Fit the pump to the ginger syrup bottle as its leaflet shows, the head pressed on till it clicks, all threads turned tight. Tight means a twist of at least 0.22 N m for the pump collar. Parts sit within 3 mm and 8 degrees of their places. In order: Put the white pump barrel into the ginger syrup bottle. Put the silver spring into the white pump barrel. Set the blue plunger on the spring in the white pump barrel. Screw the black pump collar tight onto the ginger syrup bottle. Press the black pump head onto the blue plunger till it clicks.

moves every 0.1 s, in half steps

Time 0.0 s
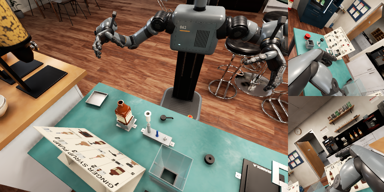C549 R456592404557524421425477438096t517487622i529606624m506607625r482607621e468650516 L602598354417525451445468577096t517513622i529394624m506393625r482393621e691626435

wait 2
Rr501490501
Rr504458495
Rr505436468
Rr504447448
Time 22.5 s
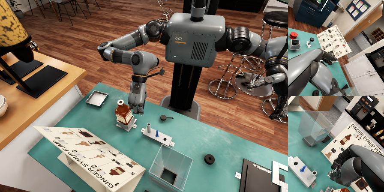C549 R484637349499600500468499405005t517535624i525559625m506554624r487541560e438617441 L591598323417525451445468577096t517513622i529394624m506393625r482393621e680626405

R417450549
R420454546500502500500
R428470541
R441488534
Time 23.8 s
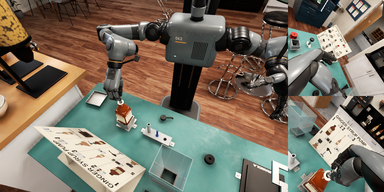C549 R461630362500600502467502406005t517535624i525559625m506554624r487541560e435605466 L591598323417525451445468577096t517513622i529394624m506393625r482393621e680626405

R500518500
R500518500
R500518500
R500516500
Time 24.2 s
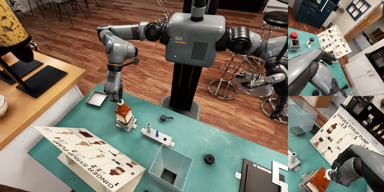C549 R461633362501600502467502406005t517535624i525559625m506554624r487541560e435606467 L591598323417525451445468577096t517513622i529394624m506393625r482393621e680626405

R500512500
hold
hold
hold
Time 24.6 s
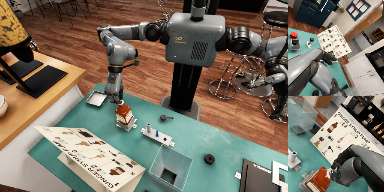C549 R461635362501600502467502406005t517535624i525559625m506554624r487541560e435607467 L591598323417525451445468577096t517513622i529394624m506393625r482393621e680626405

Rt500503499i500498500m500499500
Rt499500500i500499500m500499500
R500498500t500499500i500501500m500501500
R500496500t500498500i500502500m500502500
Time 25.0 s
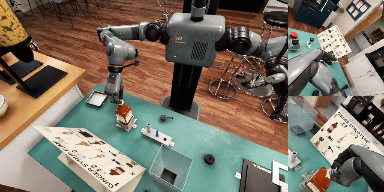C549 R461635362501600502467502406007t517534624i525560625m506554625r487541560e435606467 L591598323417525451445468577096t517513622i529394623m506393625r482393621e680626405

Rt500498500i500503500m500503500
R500498500t500497500i500503500m500503500
Rt500493500i501507500m500511500r500499502
Ri500505500r500499504
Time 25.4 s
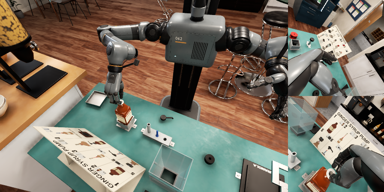C549 R461634362501600502467502406018t517529624i525565625m506561625r487541561e435606467 L591598323417525451445468577096t517513622i529394623m506393625r482393621e680626405

Rt500496500r500499505
Rr500500504
Rr500500503
hold
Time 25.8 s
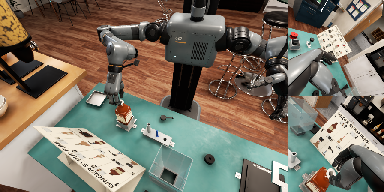C549 R461634362501600502467502406024t517526624i525567625m506567625r487540566e435606467 L591598323417525451445468577096t517513622i529394624m506393625r482393621e680626405

R500494500
R501486501
R510482496
R526482487
